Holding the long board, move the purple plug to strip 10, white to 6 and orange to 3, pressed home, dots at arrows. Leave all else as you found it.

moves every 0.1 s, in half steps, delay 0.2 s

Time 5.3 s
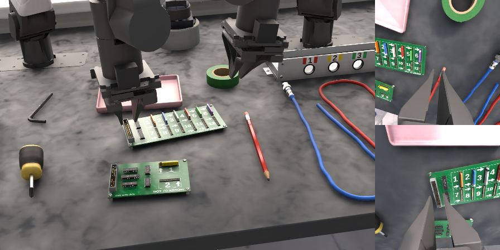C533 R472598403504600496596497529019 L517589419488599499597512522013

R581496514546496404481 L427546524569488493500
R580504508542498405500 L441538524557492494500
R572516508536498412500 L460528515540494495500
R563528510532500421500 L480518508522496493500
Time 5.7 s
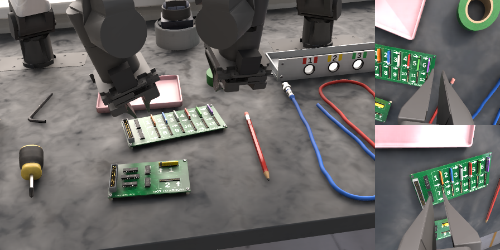C533 R479595404533594511590465526015 L509594419491597521596503527013

R554532508528500430500 L493512505512498492500
R544530506521502441500 L497508503
R533518501 L498504502
R521502499504500474500 L498498498500498498500
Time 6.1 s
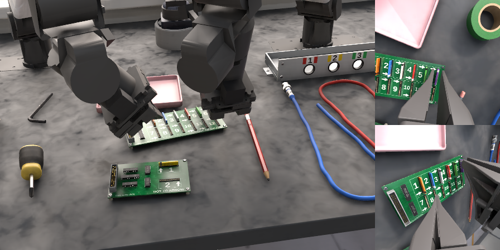C533 R486598405562575524573434517000 L505599419493594534596497528013

R513490499499500487500 L499496496498500500500
R507488497
R504492499498500498500
hold
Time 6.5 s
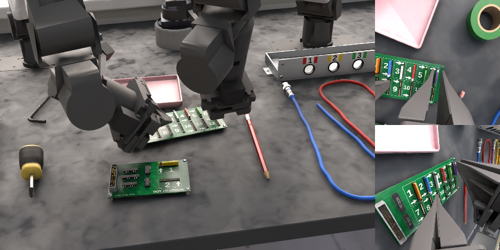C533 R489599405572564526563424513000 L505598419493594534596497528013

R502492498
R504500499503502497500
R505518503507502497500
R507530504509504496500
R509536504510504494500
R509538504 L502504498500500500500
R506536508 L506518499504502499500
R499532504506502501500 L510526500507502497500
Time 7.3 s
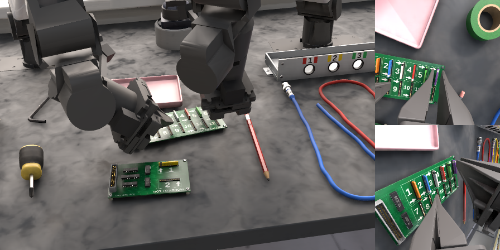C533 R490600405573564526563423513000 L505598419493594534596497528013

R485536501497500512500 L512530501509502498500
R471558500492498525500 L505530495506502501500
R457586501490496537500 L492522480502502509500
R440616501489494549500 L487512477498500510500
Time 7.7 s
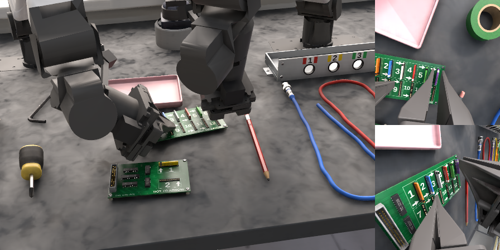C533 R491602405574562526562422512000 L506599419493594535596496528013

R423644503486492560500 L491502486497500505500
R415656505485492566500 L494496492497500503500
R413658505
hold
